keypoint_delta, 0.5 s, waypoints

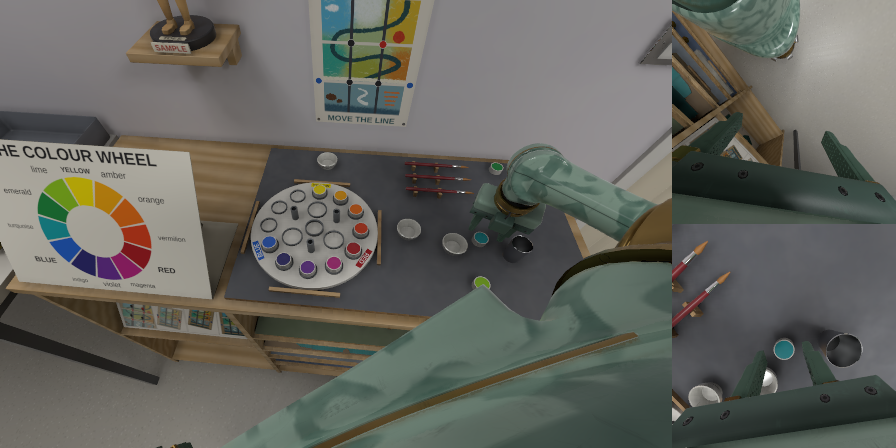R 326 549 367, 7 99 15, 88 1 -47, 50. L -327 722 -56, -3 99 10, -77 4 -63, 110. Base. Head -30 55. Camera 1427, 0 82 57, 100 0 0

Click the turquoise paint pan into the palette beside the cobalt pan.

R498525501 L500500500 B500500500 E501500
